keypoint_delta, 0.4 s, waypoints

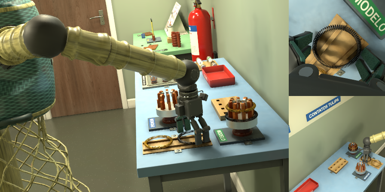R 88 595 1313, 0 100 1, 41 1 -91, 112. Base. Camera 1493, -4 31 95, 99 13 0

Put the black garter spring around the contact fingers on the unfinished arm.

R500504500516500464484499534 B501500500
